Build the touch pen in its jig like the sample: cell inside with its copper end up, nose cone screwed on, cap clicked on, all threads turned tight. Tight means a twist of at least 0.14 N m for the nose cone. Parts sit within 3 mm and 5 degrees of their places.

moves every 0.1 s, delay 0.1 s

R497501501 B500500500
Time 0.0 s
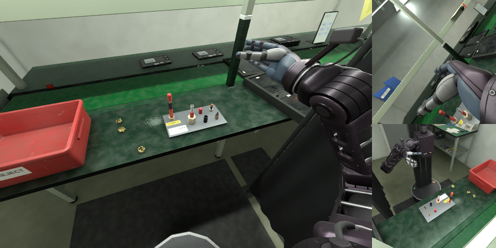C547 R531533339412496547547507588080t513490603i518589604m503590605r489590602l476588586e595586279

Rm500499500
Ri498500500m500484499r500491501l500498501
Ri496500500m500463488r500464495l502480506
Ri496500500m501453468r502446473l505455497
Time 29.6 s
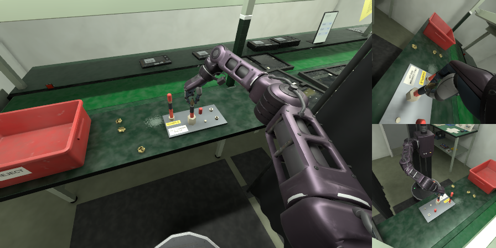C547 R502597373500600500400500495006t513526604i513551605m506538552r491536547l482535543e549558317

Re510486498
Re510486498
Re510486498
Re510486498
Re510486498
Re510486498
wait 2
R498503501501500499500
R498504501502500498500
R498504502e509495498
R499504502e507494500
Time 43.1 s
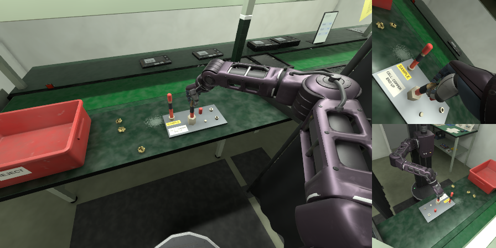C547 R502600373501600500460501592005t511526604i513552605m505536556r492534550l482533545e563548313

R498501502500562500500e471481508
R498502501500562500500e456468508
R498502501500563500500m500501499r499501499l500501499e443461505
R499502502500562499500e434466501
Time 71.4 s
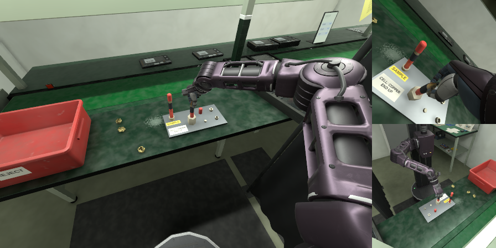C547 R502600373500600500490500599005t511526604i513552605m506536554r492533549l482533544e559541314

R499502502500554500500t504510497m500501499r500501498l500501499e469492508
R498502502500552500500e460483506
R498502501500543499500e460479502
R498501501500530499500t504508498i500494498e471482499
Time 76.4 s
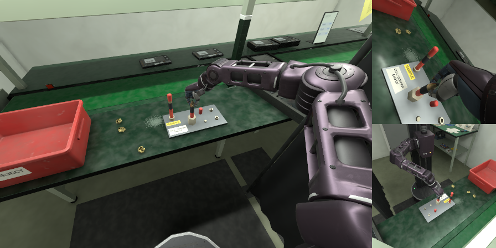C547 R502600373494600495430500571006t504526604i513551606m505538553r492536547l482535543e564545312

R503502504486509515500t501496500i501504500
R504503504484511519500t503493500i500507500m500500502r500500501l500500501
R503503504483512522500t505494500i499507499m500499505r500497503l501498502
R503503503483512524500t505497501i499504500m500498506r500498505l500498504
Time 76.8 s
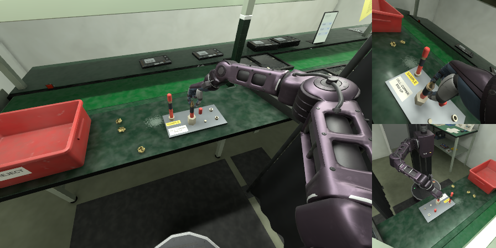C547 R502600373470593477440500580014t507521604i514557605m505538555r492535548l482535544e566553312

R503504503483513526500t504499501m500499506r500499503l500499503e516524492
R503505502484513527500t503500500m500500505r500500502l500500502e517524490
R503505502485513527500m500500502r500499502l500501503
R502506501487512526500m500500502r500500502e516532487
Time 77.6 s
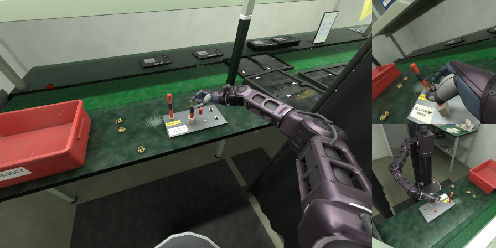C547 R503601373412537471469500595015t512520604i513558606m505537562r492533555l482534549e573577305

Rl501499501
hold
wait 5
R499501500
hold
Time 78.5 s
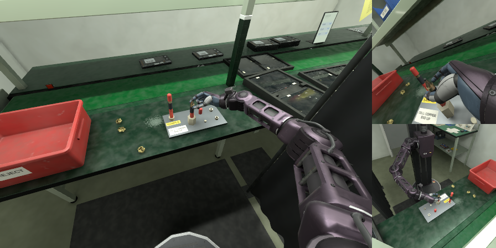C547 R503601373410535472470500596015t512520604i513558606m505537562r492533555l482533550e574580303

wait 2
R498502501i500499500
Rt501506499i501493498r500501499
R498502501500500501500t500504500i500495500r500501500
R499502501t500504500i500496500
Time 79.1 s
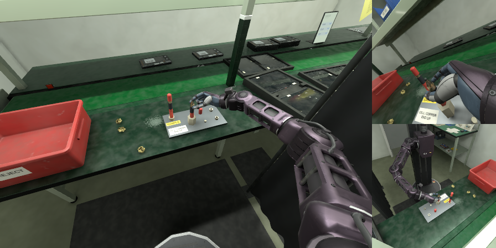C547 R503601373410535472470500596011t513522604i513555605m505537562r492534555l482533550e574580303

Rt499502501i499498501
Rt500503500i500496500
Rt500504500i500495500
Rt501507498i501493498
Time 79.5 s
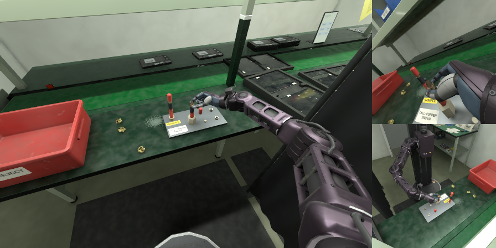C547 R503601373410534472470499596007t513525605i513552606m505537562r492534555l482533550e574580303

Rt502519493i504481492m500500498r500500498l500500498
Rt503531486i506470484m500500497
Rt504533483i505468481r500500498
R499501501499502500500m500500497r500500498l501500498e507502495
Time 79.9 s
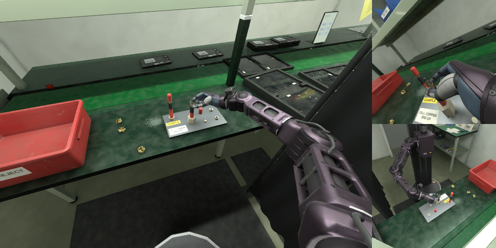C547 R503601373410534472470500596004t513527604i515551605m506537560r492534554l482533548e574580303

R499502499499511499500m500500497r500500498e518503486
R499502497500520499500i506468481r500500498l501500498
R499501496501522500500m500500497r500500498l500500498
R498501497500520500500
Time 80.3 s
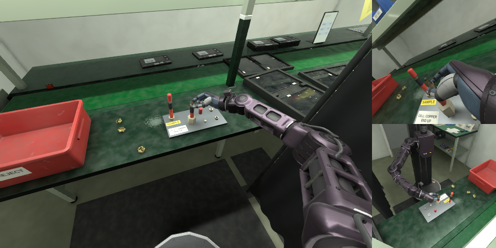C547 R503601373407534489488500599003t512528604i514551605m506537557r492534551l483533546e581579299

R498502497500518500500t506530485m500500498r500500498l500500498
R499502498500511500500m500500498r500500498
hold
hold
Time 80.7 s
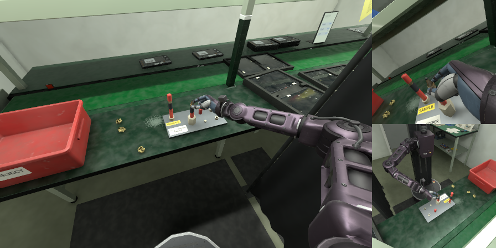C547 R503601372406534508508500600003t512529603i513552606m506537554r492534549l482533544e583568300

R499501500500501500500m500501499r499501499l500501499
R498501499500505500500
R498501499500510500500
R498501498500513500500
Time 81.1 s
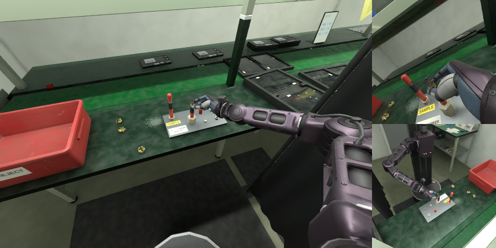C547 R503601372407534512513500599003t511529603i513552606m506538553r491535548l482534543e583563301

R499502498500514499500r500501499l500501499
R500502499500510499500
R500502500
Rt507527487r500501499
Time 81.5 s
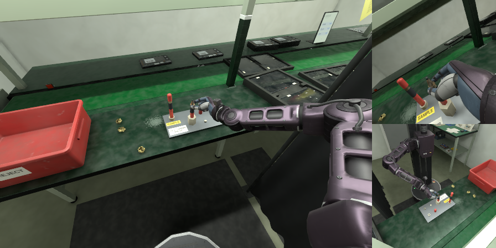C547 R503601372410534526528500596003t511530603i513553606m506538553r491535547l482535543e581557303

hold
hold
R499501500500505500500
R499501499500511500500
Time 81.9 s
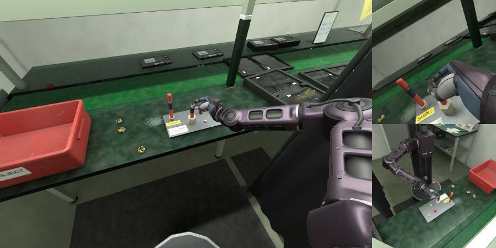C547 R503601372410533528530500595003t512530603i513553606m506538553r491536547l482535542e580557303

R499501498500514500500
R499502498499514499500
R499502499499509499500
hold
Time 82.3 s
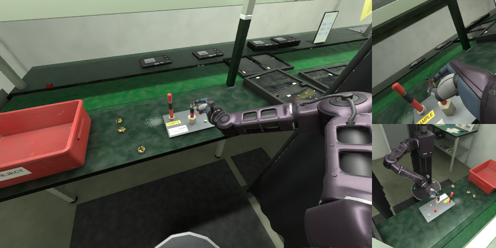C547 R503601372416534543546500589003t511530603i514553606m506538553r491536547l482535542e577555306

hold
R500502500500497500500t506521491i505472486
R500502501500492500500t502507498i501490497
R500501503500484500500t500499500i500501500
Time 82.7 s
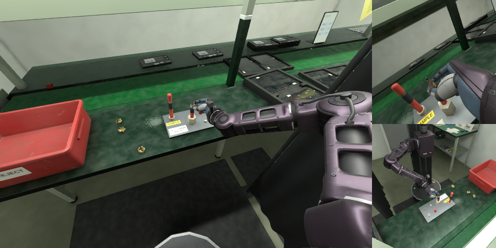C547 R503601372414534539541500591003t512530603i513554606m506538553r491536547l482535542e578555305

R500501504500477500500t500497500i500503500
R499501504500475500500t500495500i500504500
R499502504500479499500t501491501i500506499m500499504r500499503l501498502
R500503504500485499500i500504499m500500505l500499504
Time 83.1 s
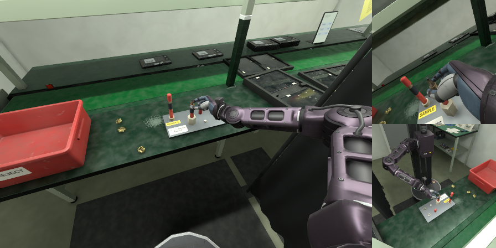C547 R502601372406533508509500600013t512522604i513559606m506537555r492535548l482534543e583565301

R499502503500490499500t501495501m500500505r500498506l500499503e505546483
R502503503500492499500i499500500m500500505r500500504l500499505
R503503504500492499500m500499504r500500503
R501502503500491500500m500499503r500500502
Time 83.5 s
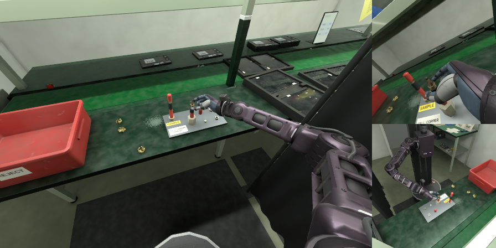C547 R503602373406535498498500600017t512519604i512560605m506537560r492535553l482532548e581581297

R499500503500491500500i500499500r500500502
R498500502500490500500l500500501
R498500503500490500500m500500501r500500501
R498501503500491501500
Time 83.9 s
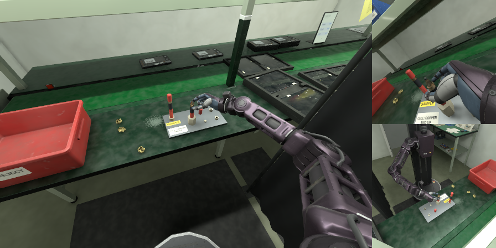C547 R503601373407534485484500599016t512519604i512560605m506536562r492535555l482532550e577586298

R498502503500488500500r500499501
R498502504500482500500
R498501505500482500500
R498501503500489500500
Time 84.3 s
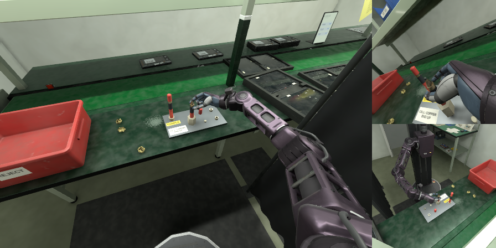C547 R503601373412534466464500593016t512519604i512560605m506536562r492534556l482532550e568587304

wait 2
R499501501500500500500
hold
Rt500502500i500497500
Rt501506499i501493499r500500499
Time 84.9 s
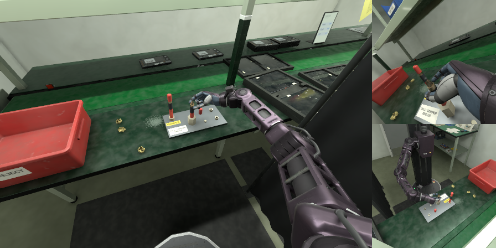C547 R503601373414534463461500592016t512519604i512560605m506536562r492534556l482532550e566586305

R499501502t500503500i500496500r500501500
Rt500504500i500495500r500501500
Ri500496500r500500501
R499502501t500503500i500495500
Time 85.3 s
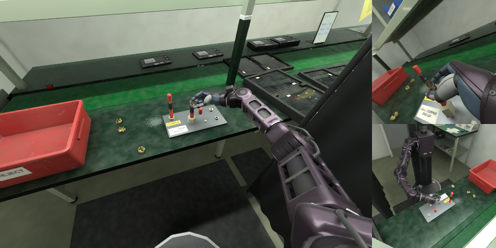C547 R503601373414534463461500592009t513524604i513554605m506536562r492534555l482532550e566586305

Rt500503500i501495500
Rt501510497i502490496m500500499r500500499
Rt502522492i504478490m500500498r500500497l501501498
Rt504533483i506469481m500500497
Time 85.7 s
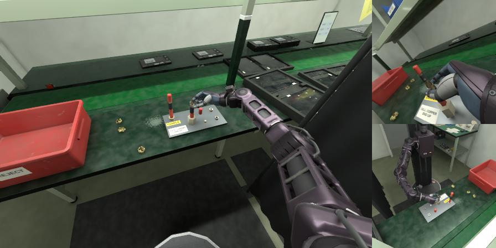C547 R503601373414534463461500592005t513525604i514550605m506536561r492534555l482533549e566586305

R499502501500501500500t504532484i506470483
R500502500500510499500t504532484i506469482m500500497r500500498l501500498
R501502497500520499500r500500498
R501502495500526500500m500500497r500500498l500500498
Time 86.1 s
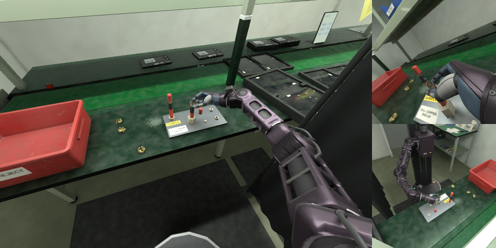C547 R503601373410535475473500596004t513527604i513550605m506536558r492534552l483533547e572587301

R499502495500526500500
R499502496500518501500t505530485m500500497r500500498l500500498
hold
Rt505527487m500500498r500500498l500501498
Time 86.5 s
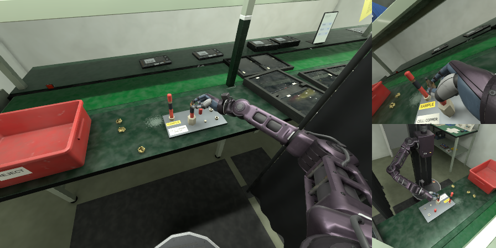C547 R503601372406534498498500600002t512529603i513553606m506536555r492534550l482533545e581583296

hold
Rt506527487i507466480m500501498r500501498
R499502501500502499500
R499502500500506499500
R493498496501506501500e512468503
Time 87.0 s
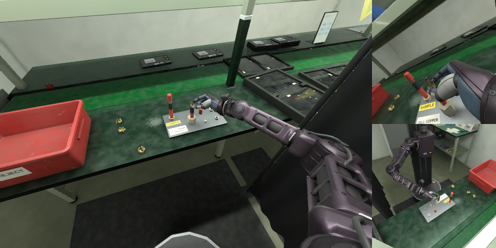C547 R503601372406534500499500600003t512529603i513552606m506537553r492535548l482534544e582581296

R494499497500507502500e509455508
R498501499499512500500r499501499l500501499e505450509
R501502499499517499500e500453509
R501502500499514498500
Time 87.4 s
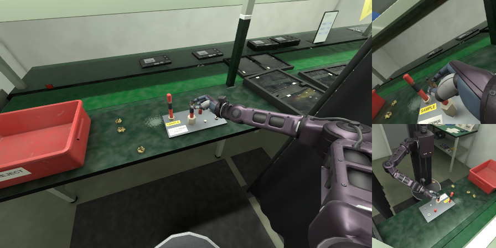C547 R502601372406533513513500599002t511530603i513553606m506537553r492535547l482535543e582563301

R501502500
R501502501500502499500
hold
hold
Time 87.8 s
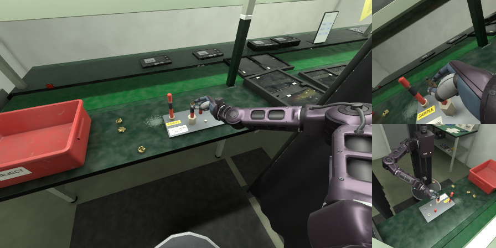C547 R503601372408533521522500598002t512530603i513553606m506537553r491535547l482535543e582559302

R499501499500507500500
R499501498500514500500t506525488r500501500
R499501498500517499500
R499502498499517499500
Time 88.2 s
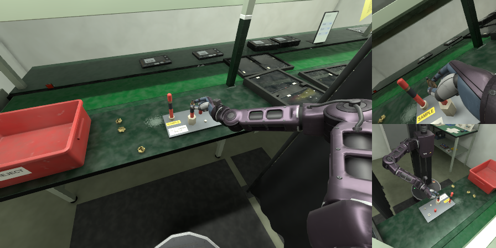C547 R503601372412533534536500593002t512530603i513553606m506537553r491536547l482535543e579556304

R500502499499511499500
R500502499
hold
R500502500500501500500
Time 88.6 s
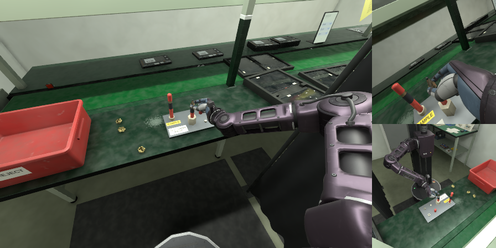C547 R503601372416534542544500590002t512530603i514553606m506537553r491536547l482535543e578555305

hold
hold
R501502500500496499500t504513495i503481492
R501501501500492499500t501500500i500499500
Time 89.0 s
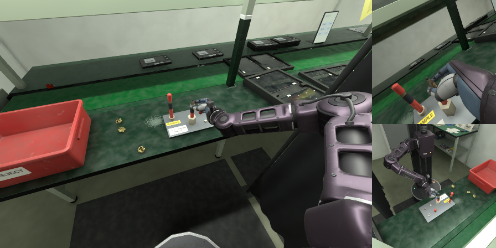C547 R503601372415533542544500590002t512530603i514553606m506537553r491536547l482535543e578555305

R501501503500486500500t500498500i499502500
R500500504500482500500t499496500i499503499
R500501504500479500500t499492501i499506499m500499502r500500501l500500501
R498501504500479500500t500490501i499506499m500500505r500500503l501497503
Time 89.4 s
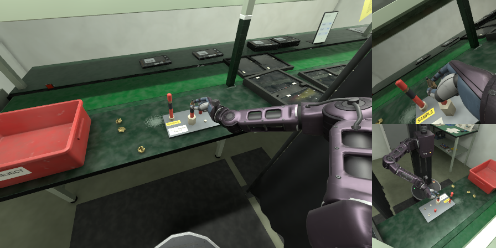C547 R503600372409533523525500597007t512527603i514556606m506537553r491536547l482535543e582560302

R497502504500482499500t500493501i499503499m500500505r500499504l500499503
R501503505500488498500t501497501m499500505r500498506l501498503e506549482
R503502504500491499500i500499500m499500505l500500504e501546484
R504503503500492499500e497536488
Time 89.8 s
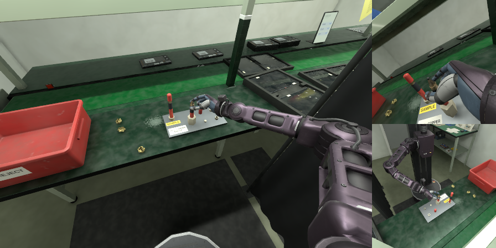C547 R503601373406534502502500600017t512519604i513560605m505537559r491535552l482533546e582578297

R500500502501490500500m500500502r500500502
R498500503500490501500i500499500m500500501l500500501
R498500503500490501500m500500501
R498501503500490500500l501500501
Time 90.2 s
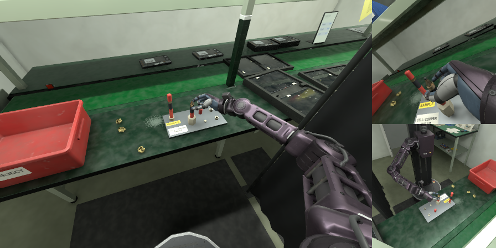C547 R503601373407534489489500599017t512519605i513560605m505537561r491534555l482533549e578586298

R498501503500490500500
R498501503500491500500
R498501503500488500500
R498502505500482500500
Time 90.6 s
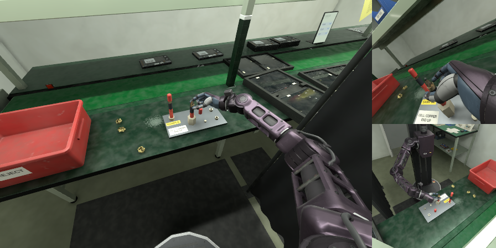C547 R503601373409534476475500597017t512519605i513560605m505537562r491534555l482533550e572587301

R498501505500481500500
R498501503500488500500
R499501500
hold
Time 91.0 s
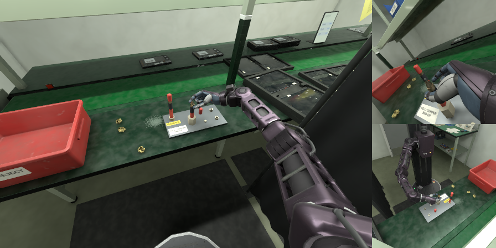C547 R503601373415534458456500590017t512519605i513560605m505537562r491534555l482533550e563585307

R499502501
Rt500502500i500497500
Rt501508499i501494499
R499503502500500499500t500503500i500497500
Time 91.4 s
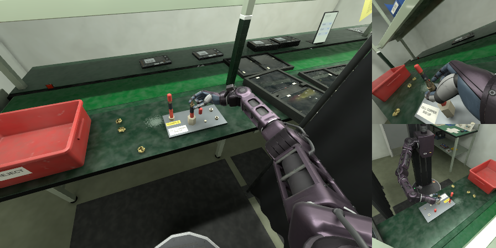C547 R503601373416534458456500590013t513521604i513558605m505537562r491534555l482533550e563585307

Rt500504500i500497500
Rt499503500i499498500
Rt500503500i500496500
R499501501t500504500
